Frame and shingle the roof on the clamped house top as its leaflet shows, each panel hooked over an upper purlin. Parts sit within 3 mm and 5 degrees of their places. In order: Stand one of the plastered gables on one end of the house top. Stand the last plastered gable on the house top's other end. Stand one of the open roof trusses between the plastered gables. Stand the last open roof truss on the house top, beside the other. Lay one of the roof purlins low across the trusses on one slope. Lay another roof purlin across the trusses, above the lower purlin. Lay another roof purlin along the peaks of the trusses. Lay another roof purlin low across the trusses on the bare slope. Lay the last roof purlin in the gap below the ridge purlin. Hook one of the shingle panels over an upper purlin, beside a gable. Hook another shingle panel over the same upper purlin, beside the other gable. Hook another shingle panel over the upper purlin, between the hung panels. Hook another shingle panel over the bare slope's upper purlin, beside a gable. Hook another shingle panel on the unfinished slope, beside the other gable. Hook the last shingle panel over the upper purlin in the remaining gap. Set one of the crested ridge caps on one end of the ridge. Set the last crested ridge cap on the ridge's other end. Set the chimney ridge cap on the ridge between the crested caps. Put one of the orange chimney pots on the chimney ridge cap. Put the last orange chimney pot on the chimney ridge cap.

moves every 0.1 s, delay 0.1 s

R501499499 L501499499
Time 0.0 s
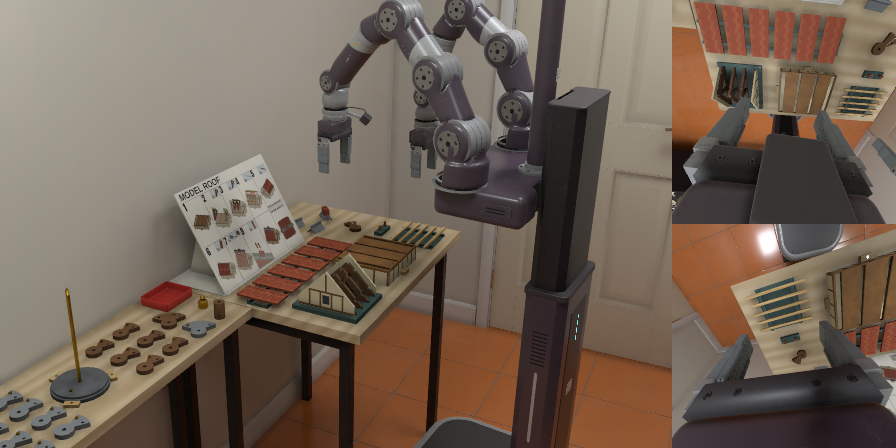C522 R568683801500600500446500416094e589560785 L502662746501600500555500584094e540558710

B496497504
B486490513
B473481525
B462473534
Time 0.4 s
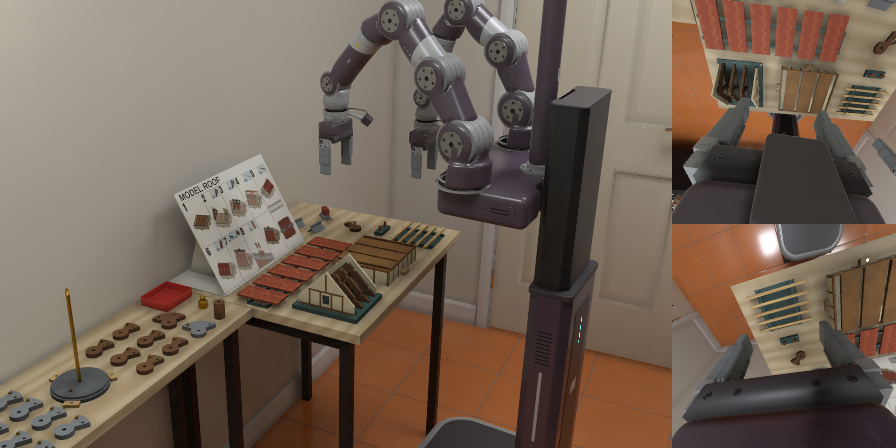C522 R570683799501600500449500414094e594560785 L506662742502600499552500586094e547557708

B456468540
B455467541
B460471537
B469478528
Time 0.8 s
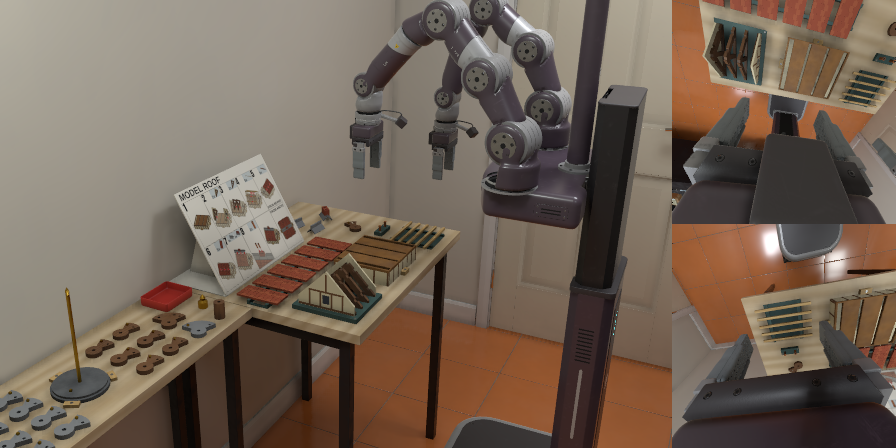C522 R585682796500600500459500409094e607560784 L528661732500600500542500591094e569558702

B482487517
hold
hold
hold
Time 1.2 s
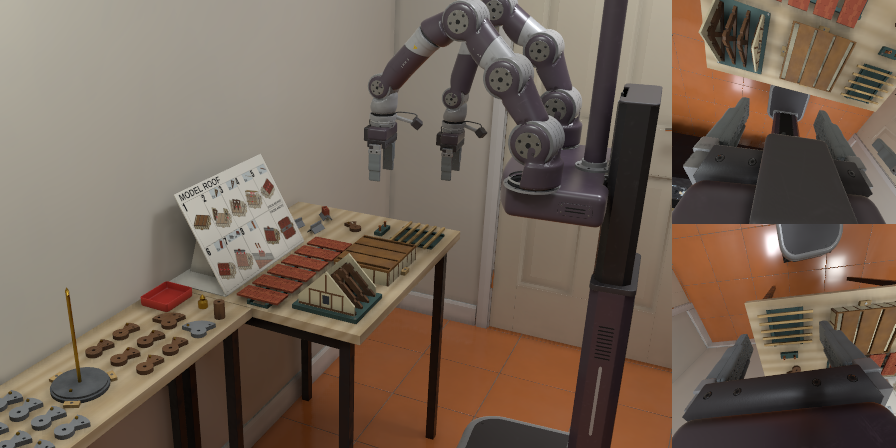C522 R587683795501600500462500408094e610560784 L531662729501600500539500592094e575558701

hold
hold
hold
hold
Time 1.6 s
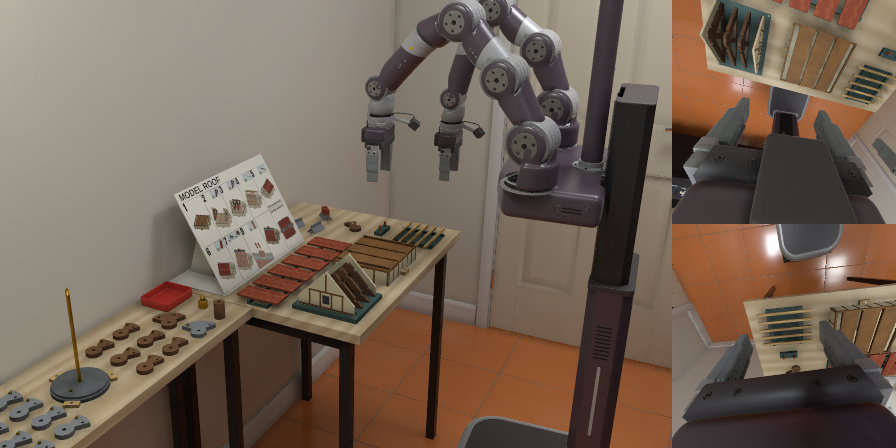C522 R587682795500600500462500408094e610560784 L532661729501600500539500592094e575558701

hold
hold
hold
R505501501500494498460 L497509495500501500460
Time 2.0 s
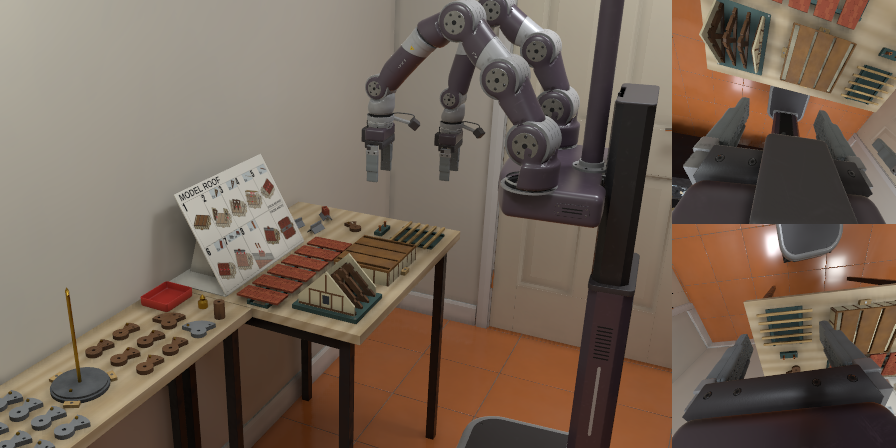C522 R587683795501600500462500408094e610560784 L531662729501600500539500592094e575558701

R508504504501486496460 L491519490500501500460
R510507506501479494460 L484531485500501501460
R512508507501474492464 L479538481500502501473
R513509509502472492500 L478541480500503501500
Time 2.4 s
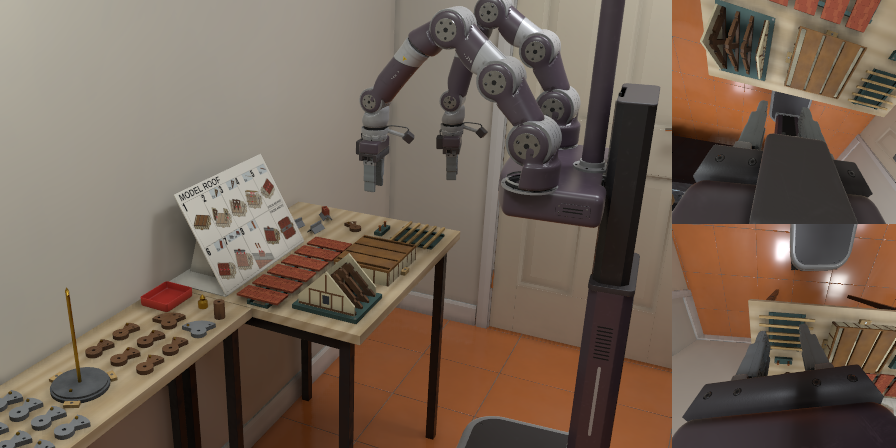C522 R590685798508600502488503401017e608563785 L525673724501600500541500591029e566565701

R514508510502471492500 L479543479
R514508509501471492500 L479543479500502501500
R514508510501470491500 L480542480500502501500
R513509510501470491500 L482540483500502502500
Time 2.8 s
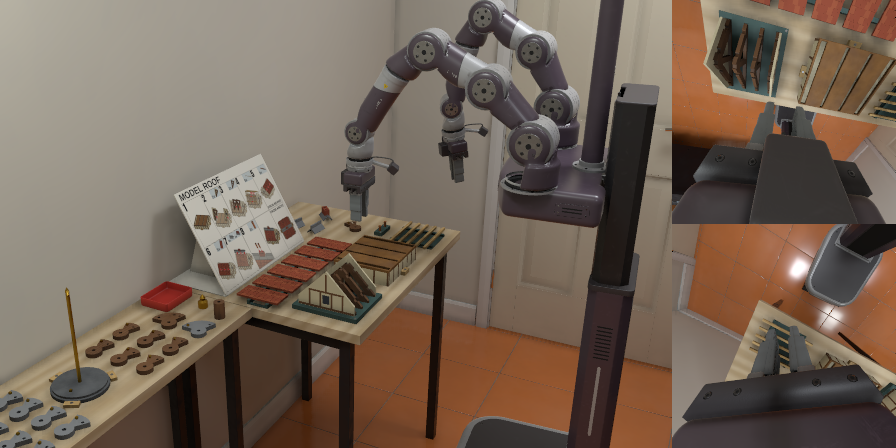C522 R596689802518598508531502405018e605567787 L516692716501600500544500590029e554578700

R512509510501471492500 L485536486500502502500
R511508511500471492500 L490528490
R511507511500472492500 L495518494
R509506509500477493500 L498509497
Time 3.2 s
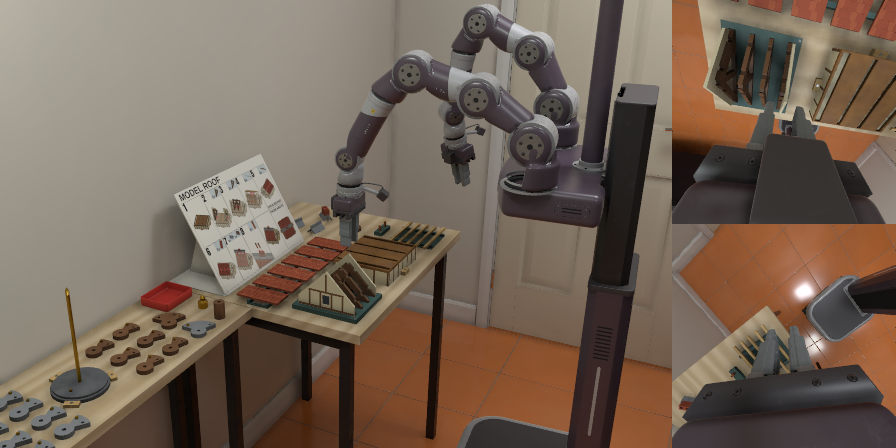C522 R600693807524596517567496426018e602571789 L511704712501600500545500589029e548588699

R507504506500483495500
R504502503500491498500
hold
R501499500501500500500
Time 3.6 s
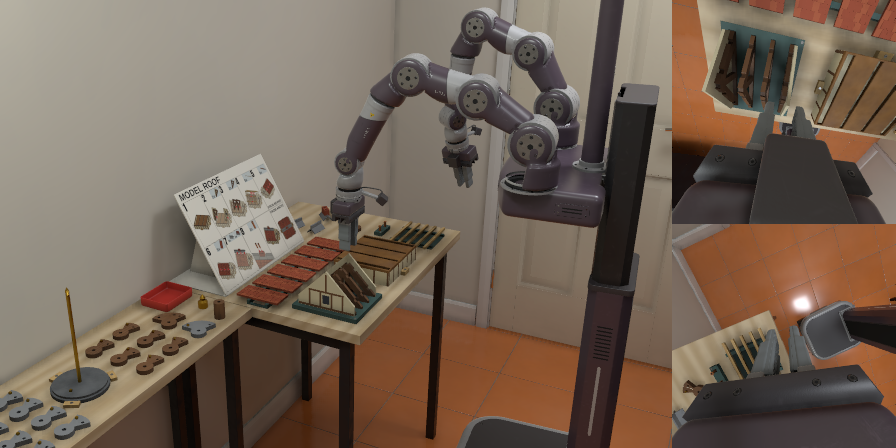C522 R602695808525595520578493437018e602572789 L511705712500600500545500589029e547589699

hold
hold
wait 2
R502499499
L502498499
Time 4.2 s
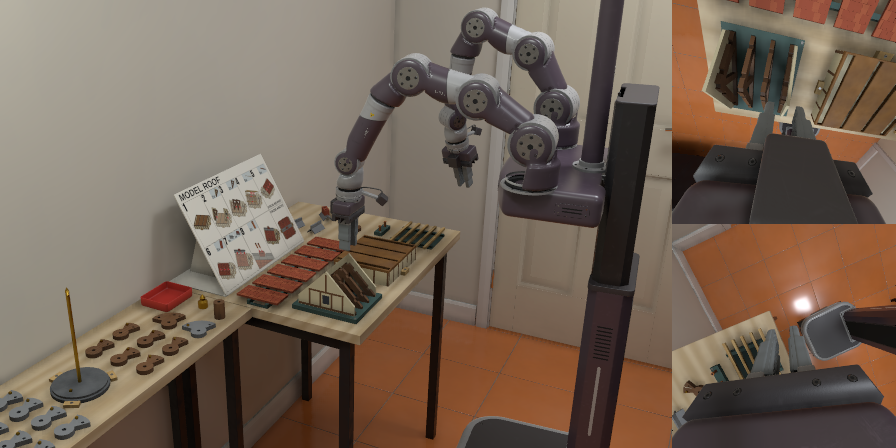C522 R602694808526594521578493437018e602572789 L511705712500600500545500589029e547588699

hold
hold
hold
L501505500
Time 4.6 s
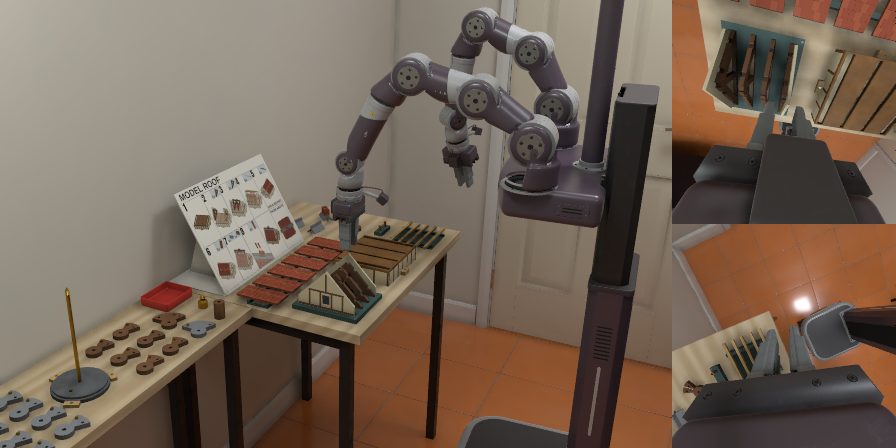C522 R602694808526594521578493437018e602572789 L511705711500600500545500589029e548588699

L501512500
L501519501
L500523501501500500500
L501525500
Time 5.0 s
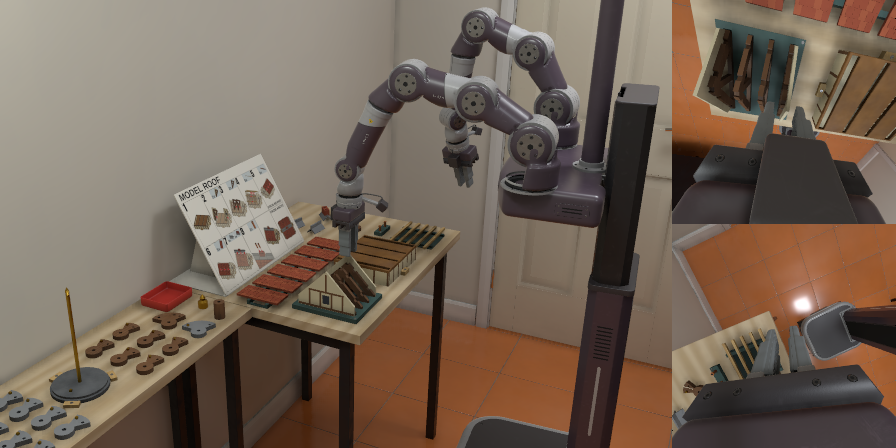C522 R602694808526594521578493437018e602572789 L511712712500600500545500589029e545594700

L501525500
L500525501500500500500
L501524501
L501520500500500500500
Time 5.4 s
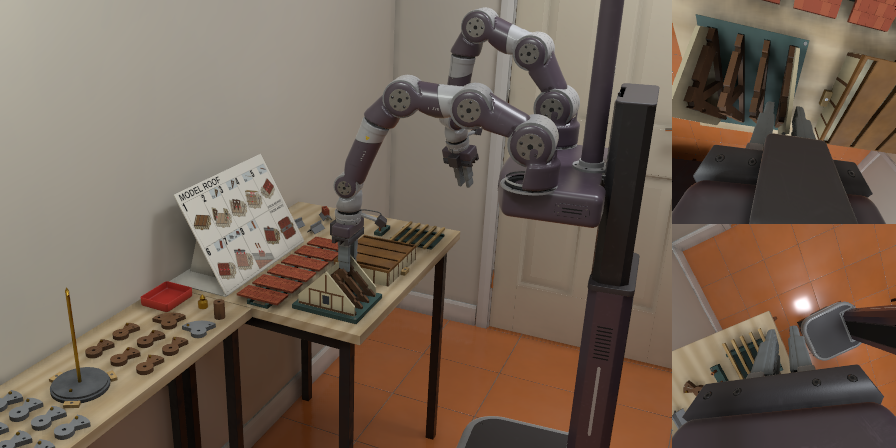C522 R602694808525594521578493437018e602572789 L511723712501600500546500589029e543604701

L501514500
L500507500
hold
hold
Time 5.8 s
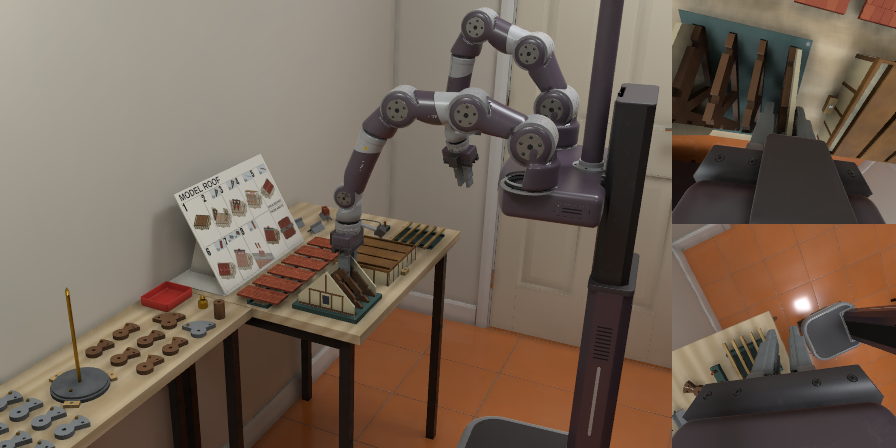C522 R602694808526594521578493437018e602572789 L511727712501600500545500589029e542608701

hold
L501499500500500500472
hold
hold
hold
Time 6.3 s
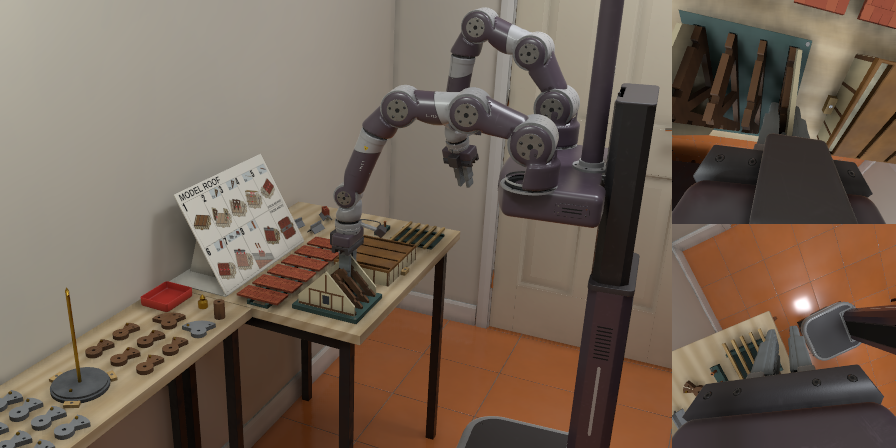C522 R602694808526594521578493437018e602572789 L511727712501600500546500589017e542608701

L501498500
L501495500
L502488502
L504478505
L509470514
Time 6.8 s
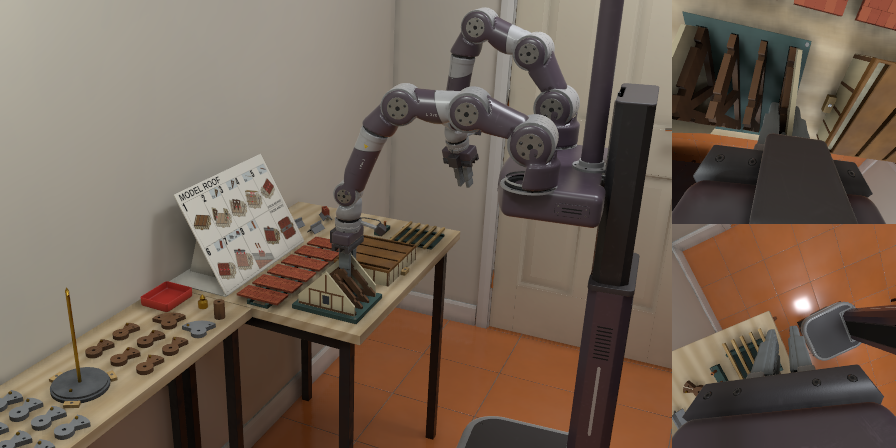C522 R602694808526594521578493437018e602572789 L511724713500600499546500589017e543603702

L513464525501500500500
L518465534
L521471541
L523478545
